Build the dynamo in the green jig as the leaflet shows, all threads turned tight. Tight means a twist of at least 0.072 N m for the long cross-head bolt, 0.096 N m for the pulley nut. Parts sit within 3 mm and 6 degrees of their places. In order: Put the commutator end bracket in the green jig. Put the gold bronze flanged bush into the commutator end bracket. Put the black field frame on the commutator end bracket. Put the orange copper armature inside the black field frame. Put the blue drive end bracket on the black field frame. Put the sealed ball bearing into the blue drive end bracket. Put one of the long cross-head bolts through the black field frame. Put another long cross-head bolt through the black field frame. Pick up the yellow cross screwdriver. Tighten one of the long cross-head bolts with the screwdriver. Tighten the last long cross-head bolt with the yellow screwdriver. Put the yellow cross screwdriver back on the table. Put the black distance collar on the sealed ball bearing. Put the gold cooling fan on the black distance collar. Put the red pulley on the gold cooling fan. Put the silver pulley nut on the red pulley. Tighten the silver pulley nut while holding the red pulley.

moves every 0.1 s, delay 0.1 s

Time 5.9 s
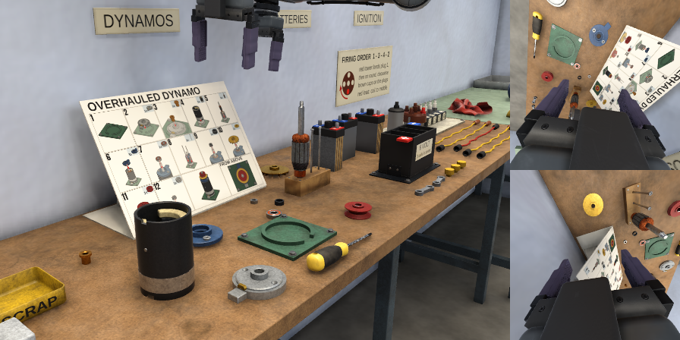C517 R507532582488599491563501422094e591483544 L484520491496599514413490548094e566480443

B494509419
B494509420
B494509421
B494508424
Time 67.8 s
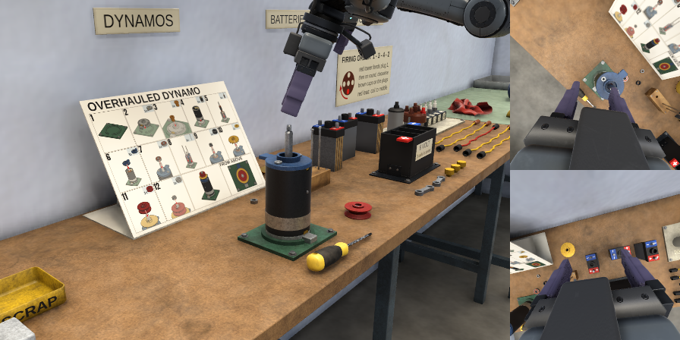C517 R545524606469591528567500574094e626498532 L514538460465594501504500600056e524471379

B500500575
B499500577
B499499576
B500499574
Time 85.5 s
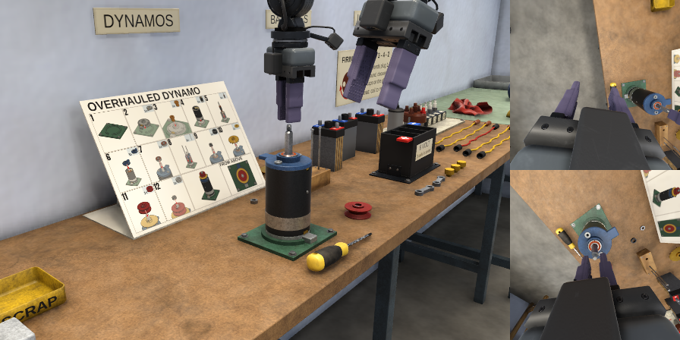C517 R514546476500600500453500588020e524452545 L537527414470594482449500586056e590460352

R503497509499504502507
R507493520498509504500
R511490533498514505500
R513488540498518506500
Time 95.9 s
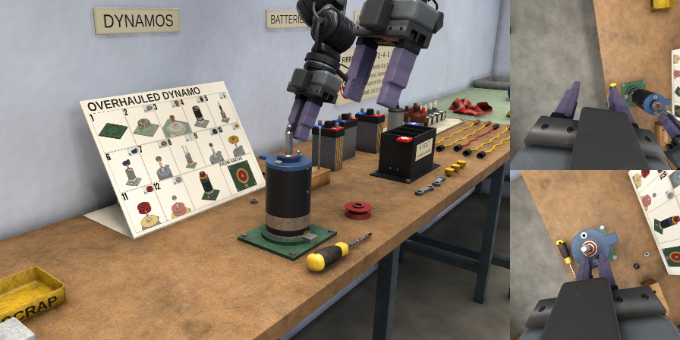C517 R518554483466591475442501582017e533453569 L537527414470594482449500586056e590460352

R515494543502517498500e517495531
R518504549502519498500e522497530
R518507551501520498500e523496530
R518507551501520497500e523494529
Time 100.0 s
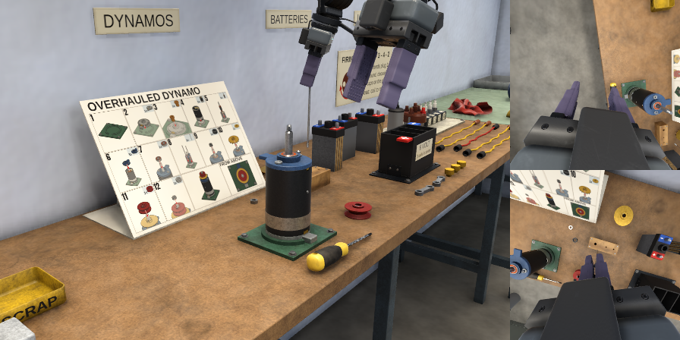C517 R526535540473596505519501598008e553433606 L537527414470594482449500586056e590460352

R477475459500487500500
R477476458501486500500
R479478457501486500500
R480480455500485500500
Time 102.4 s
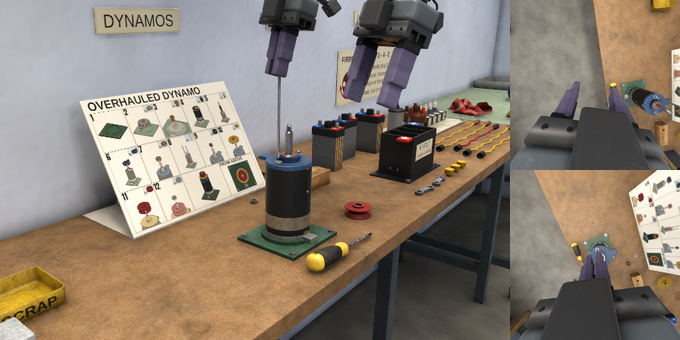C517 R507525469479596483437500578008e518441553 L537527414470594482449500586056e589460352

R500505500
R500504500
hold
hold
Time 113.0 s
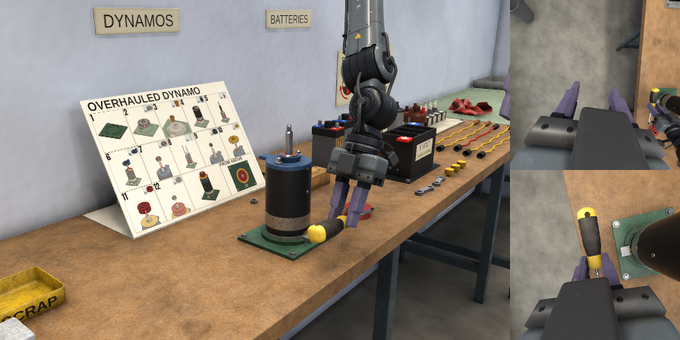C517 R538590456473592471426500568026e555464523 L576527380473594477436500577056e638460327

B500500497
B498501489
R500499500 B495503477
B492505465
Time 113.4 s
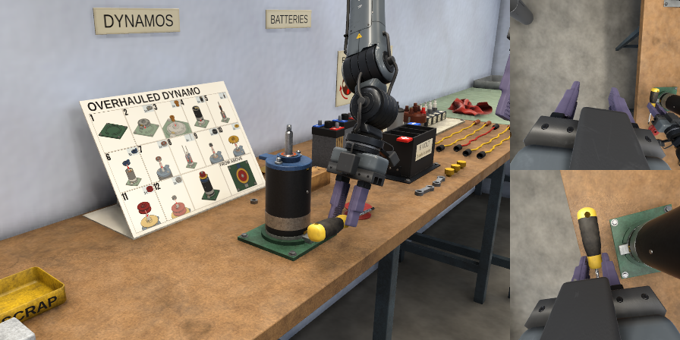C517 R538590458473592472428500569026e556464524 L575527381472594478438500578056e636460327

B490506454
B488507444
B487509437
B485510431
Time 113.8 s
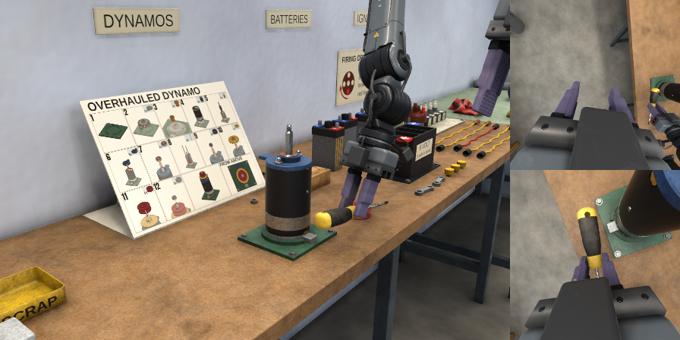C517 R547590472468592477441500581026e577464534 L569527390469594483452500588056e619460325

B484510427
B484510424
B485511424
B485510427
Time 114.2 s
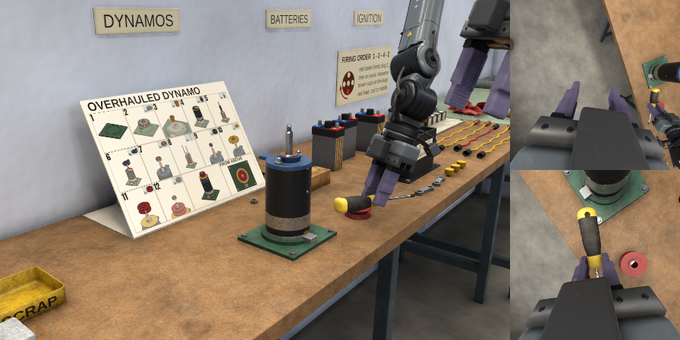C517 R562590487464592485461500592026e605464541 L564527402466594491474500597056e598460328

B485509431
B486509437
B488508444
R499500499 B491506454
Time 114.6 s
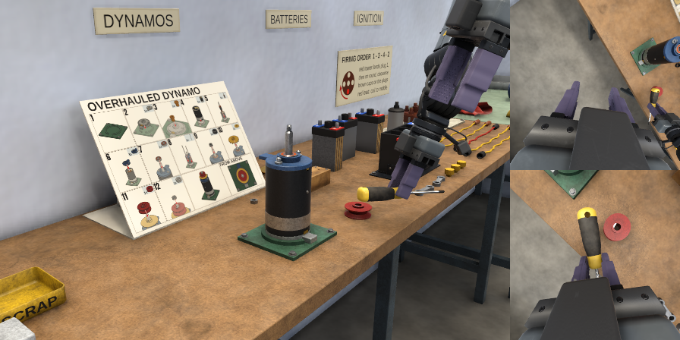C517 R577590497462592492480500598026e629464541 L563527413465594497493500600056e581460333

B493505464
B495503476
B497501488
hold
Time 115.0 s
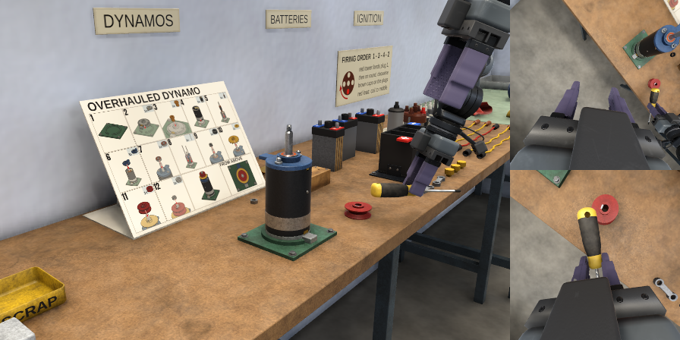C517 R583590500461592495488500599026e638464540 L562527417465594500501500600056e575460336

hold
hold
hold
R499499499500500501500 L500500500500500500490
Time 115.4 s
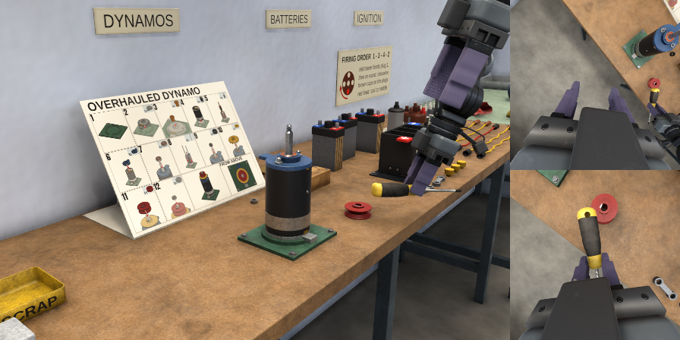C517 R583590500461592495488500599026e639464540 L562527418465594500501500600056e575460337

R495494496501498505500
R491488492502495509500 L500499500
R485480487503491515500e506501504
R481475483504489520500e513505502
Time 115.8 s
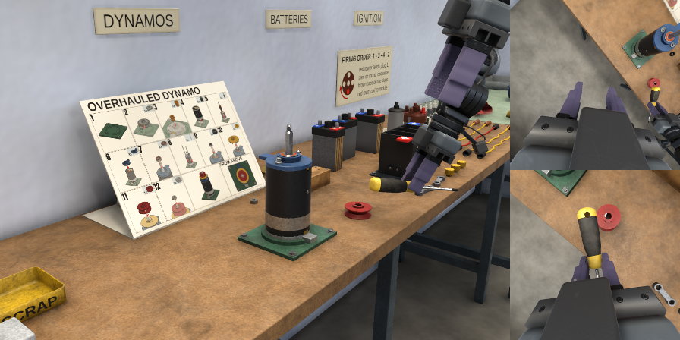C517 R580586497452588495483496598026e639464540 L562527418465594500501500600046e574460337

R481472481503488522500e516508499
R479471480502487522500e514508497
R479470481501486522500e510508495
R480470480501485523500e509508494
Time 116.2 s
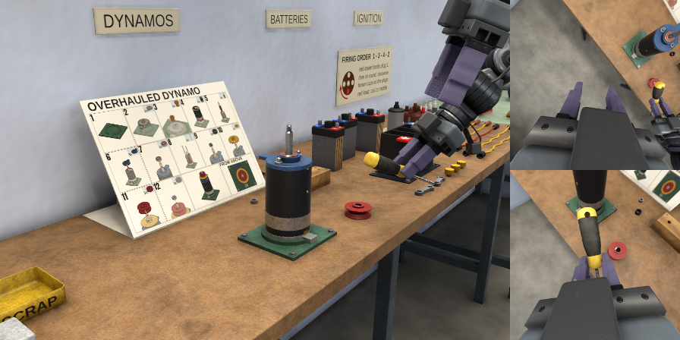C517 R570572488426566484465483592026e646467540 L562527418465594500501500600046e574459337

R482471480500485522500
R483471479499485521500
R482471479498484521500
R483471478497484521500
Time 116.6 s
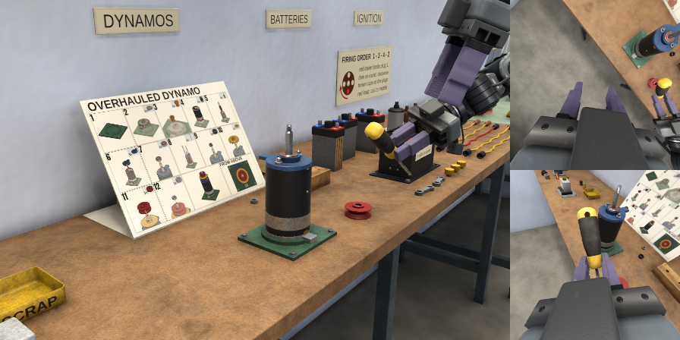C517 R562559478415539464452471583026e645470537 L562527418465594500501500600046e574459337

R484472479496484520500e497507485
R485472480496483519500
R486472480495483519500
R486472480494482518500
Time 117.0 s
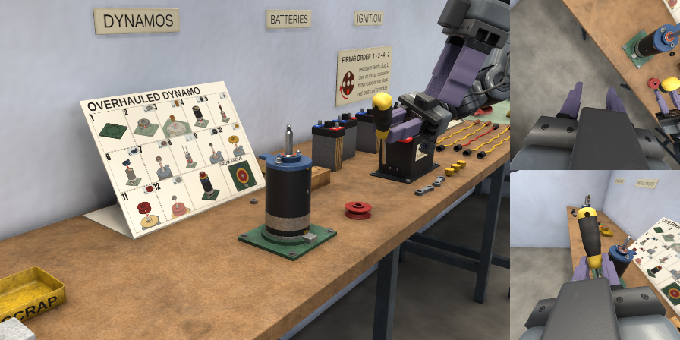C517 R555547469420511441443460571026e642473528 L562527418465594500501500600046e574459337

R488474480494483516500
R490476482495484515500
R494482486496488512500
R496488491497492507500
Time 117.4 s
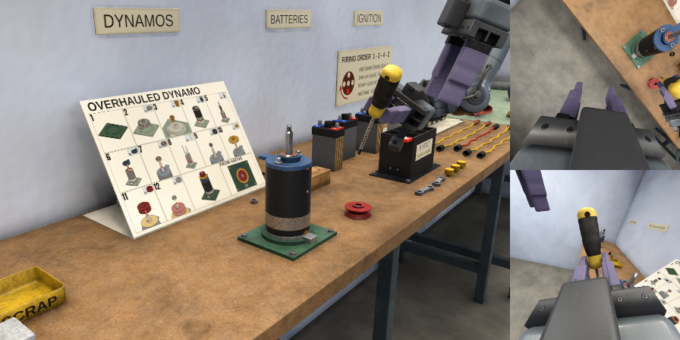C517 R551537462434491425437452561026e639476516 L562527418465594500501500600046e574459337

R498493496498495504500
R499496498499497503500
R500498498
hold
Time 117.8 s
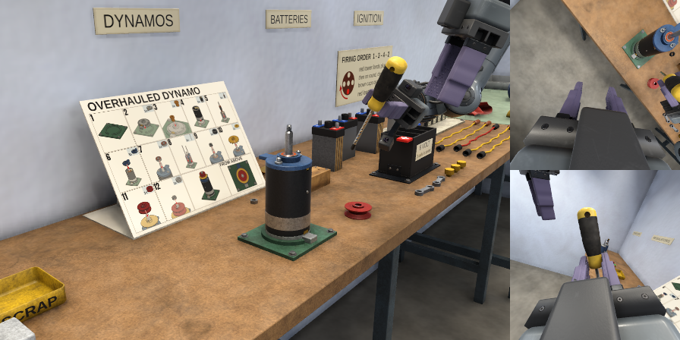C517 R551535460440485421436450558026e637477507 L562527418465594500501500600046e574459337

hold
hold
hold
L500500502
L501499508501502500500
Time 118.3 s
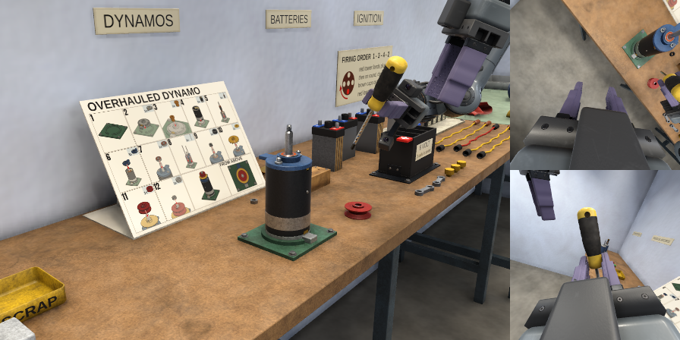C517 R551535460440485421436450558026e637477508 L562527418465594500501500600046e574460337

L502497515502504500500
L504495522503506500500e510509503
L504492529505508500500e516513505
L505490535506509500500e517516509
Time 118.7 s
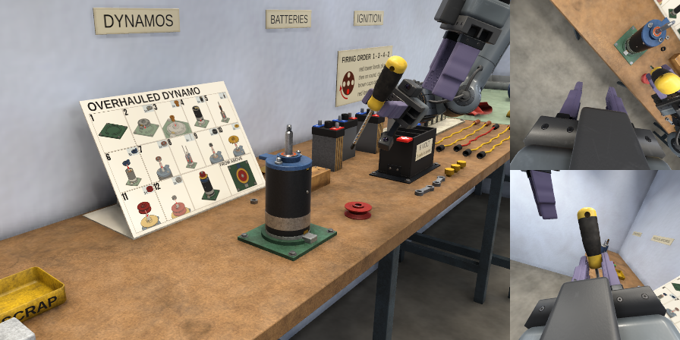C517 R550534460440485421436450558026e637477508 L563524427465593508510495599046e577463339

L505487540506511500500e517517511
L505484542507512501500e520518512
L504481543508512502500e524519513
L502479542508512502500e528519515
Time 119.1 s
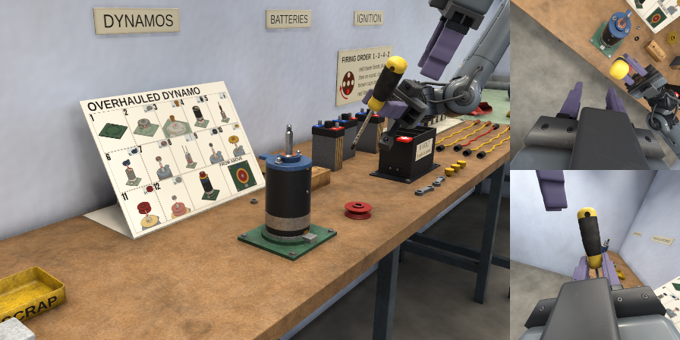C517 R551535460440485421436450558026e637477508 L565518446467591523527486595046e585471345

L500477540508512503500e532519516
L499477535508512504500e535517517
L496477529508512504500e537515518
L494478523507511505500e539513518
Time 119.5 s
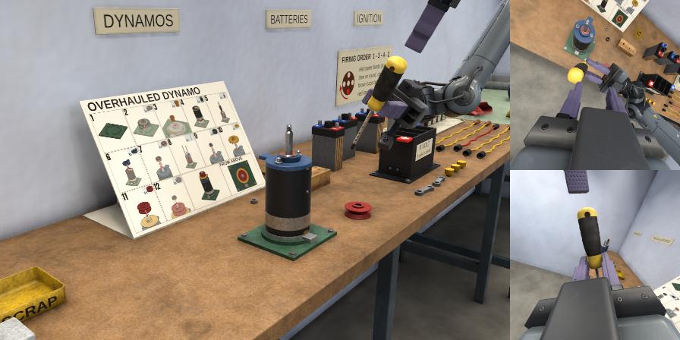C517 R551534460440485421436450558026e637477508 L564507461468586540545477586046e600479353

L492482516505510505500e539510518
L492486508504508505500e539507518
L492490500502508505500e539505518
L493495494501507504500e539503519
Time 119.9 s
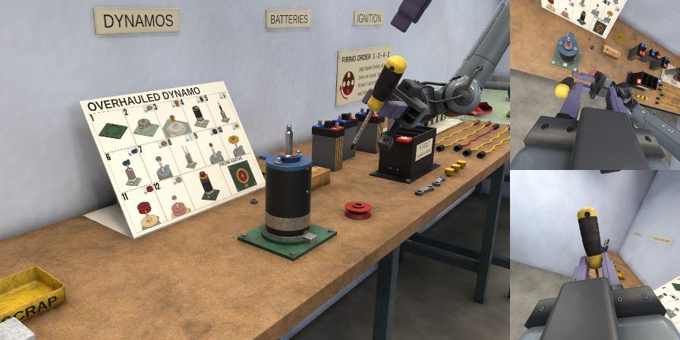C517 R550534460440485421436450558026e637477508 L561501465467581548556476579046e613482359

L494500489500506504500e538499518
L498505484498506503500e537498517
L501508480497506502500e533496517
L503510478497505501500e530494516
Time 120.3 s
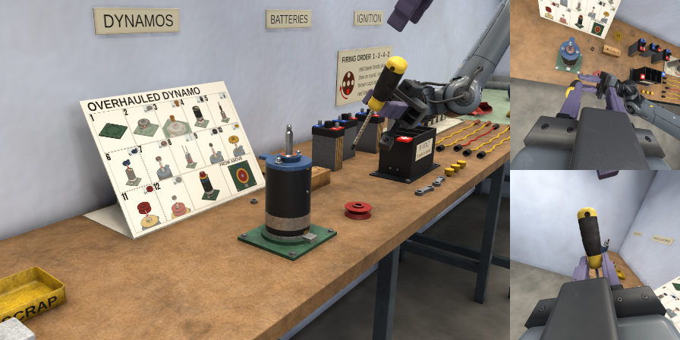C517 R551535460440485421436450558026e637477508 L559502458468581550566481573046e634482369

L506512477496505500500e529493515
L509513478496504499500e526493514
L510513480496504499500e522494512
L510511482496503499500e518495511
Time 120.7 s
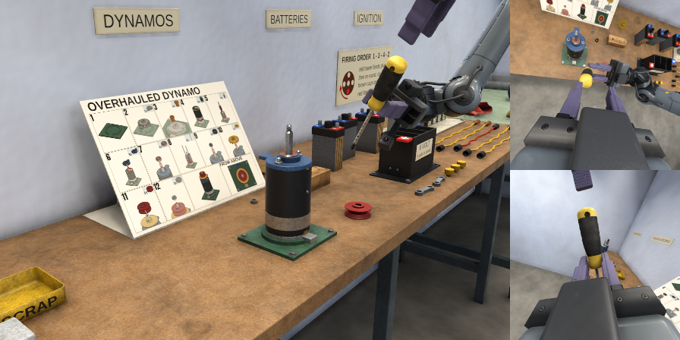C517 R551535460440485421436450558026e637477507 L562507450472583548570483570046e643479374

L509509485497502499500e514495509
L508507489498502499500e510496507
L505505493e506496505
L502502497499501499500e503499503
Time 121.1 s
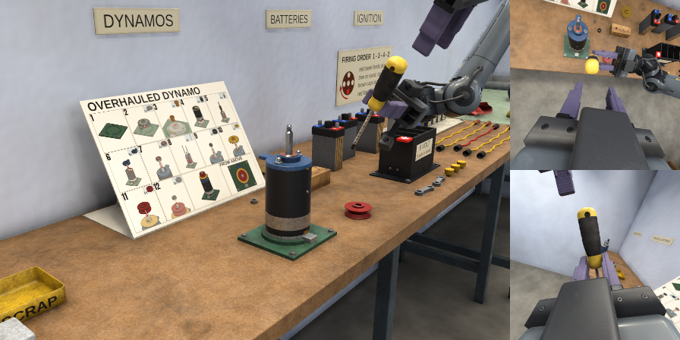C517 R551535460440485421436450558026e637477508 L566511443475585546572485568046e650477378

L501501499e500500501
hold
hold
hold
L500510501
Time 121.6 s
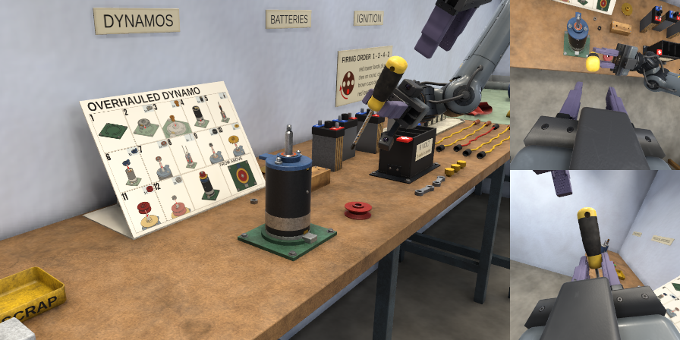C517 R551535460440485421436450558026e637477507 L567511443475586545572485567046e650476379

L500521501
L500532499
L499537499
L500531499
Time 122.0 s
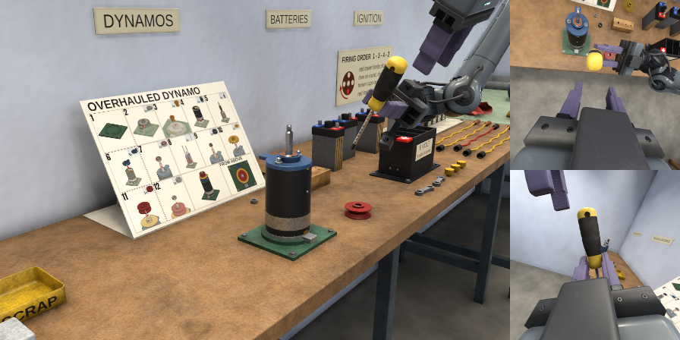C517 R551535460440485421436450558026e637477507 L566522443476586545573485567046e649474365

L500522499
L500514499
L500509499
hold
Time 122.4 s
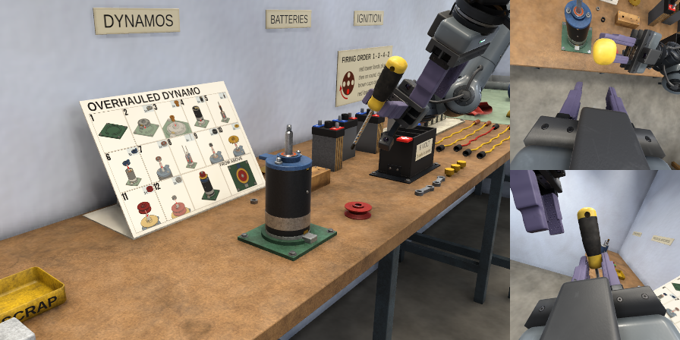C517 R551535460440485421436450558026e637477507 L566530443475586545573485567046e649474363

hold
hold
L494501508500499501500
L487502516
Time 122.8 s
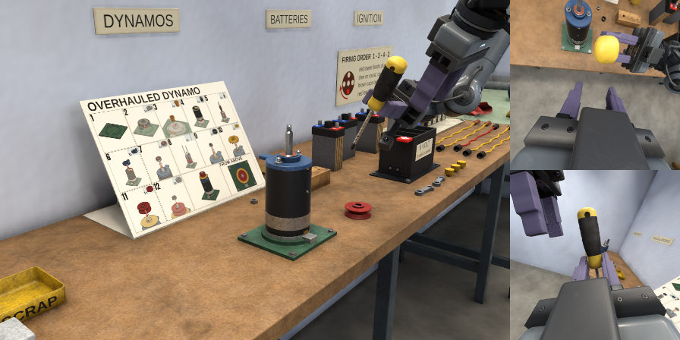C517 R551535460440485421436450558026e637477507 L566531443475586545572485567046e648474363

L482503521
L480503523499500500500
L481501521
R500500500500499500500 L484499518500499501500
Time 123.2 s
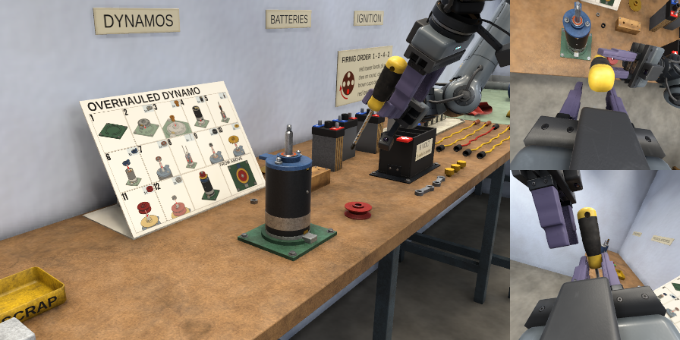C517 R551535460440485421436450558026e637477507 L559533451474586545572486568046e641479369

L488498513500499501500
L490498510500500500460
L492498508500500500460
L495498505500500500460
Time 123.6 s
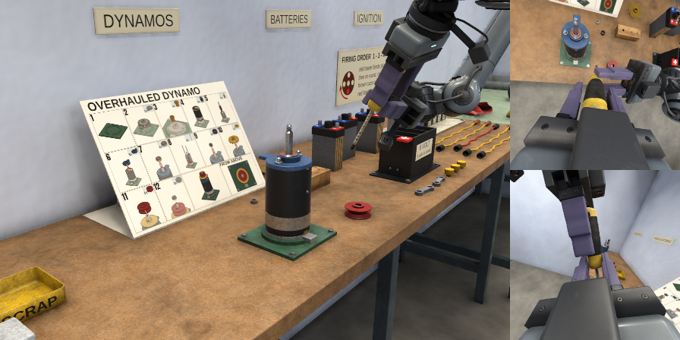C517 R551535460441485421436450558026e637477507 L553532458474586544572487568046e635482374

L498499502
L499500501
L500500500500500500467
hold
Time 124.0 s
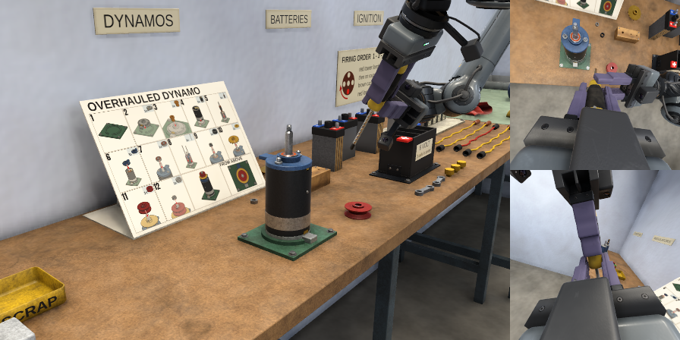C517 R550535460440485421436450558026e637477507 L552531459474586544572487569031e633483375

hold
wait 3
R500500500500500500518
hold
hold
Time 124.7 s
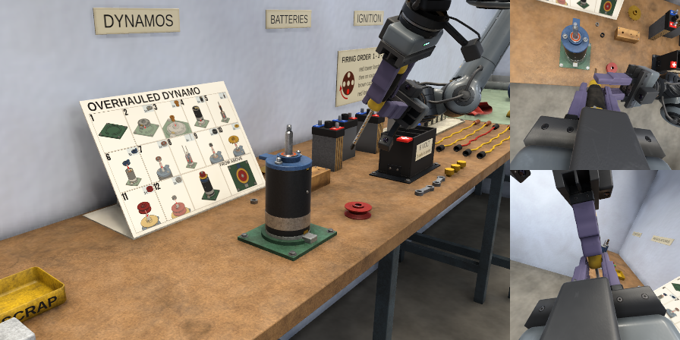C517 R551535460440485421436450558026e637477507 L552531459474586544572487569030e633483375

hold
hold
hold
R502500503
R506501509
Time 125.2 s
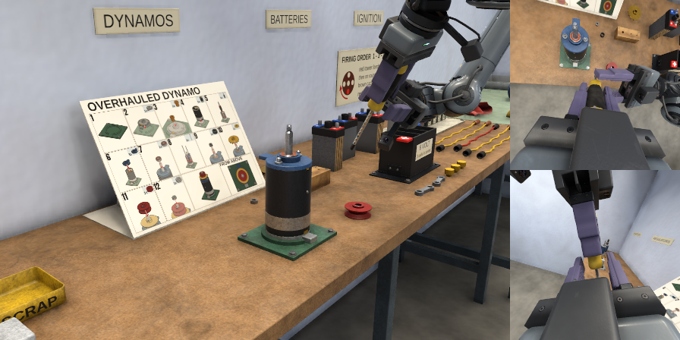C517 R551534460440485421436450558044e637477507 L552532459474586544572487568030e633483375

R511503514
R514504517
R513503516
R509502512
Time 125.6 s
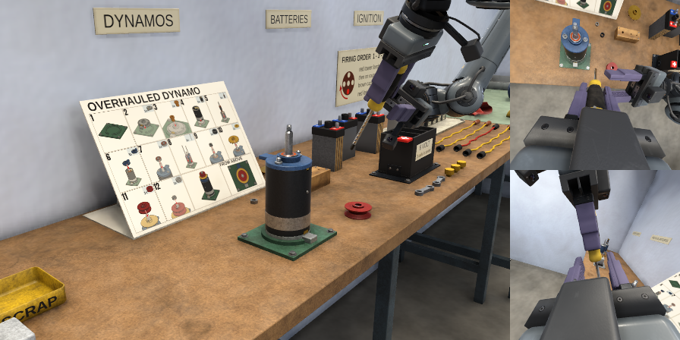C517 R555536467440485421436450558044e641478512 L552531459474586544572487568030e633483375

R506502508
R504501505
hold
R501500501
